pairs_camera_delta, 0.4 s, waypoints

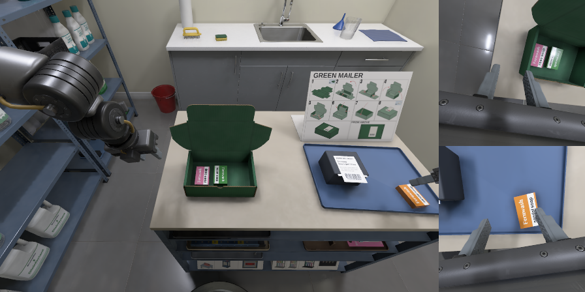R 659 112 603, -4 40 92, 99 -8 8, 74. L -200 28 553, 13 37 92, 99 -9 -11, 40. Base. Head 0 48. Camera 1522, 0 -67 -74

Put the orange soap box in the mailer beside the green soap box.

R: position x=+40 y=+25 z=+21 rotation rx=-0.2 ry=+0.1 rz=-0.5 | L: position x=+0 y=+0 z=+0 | base forward=+0 left=+0 turn_left=+0.0
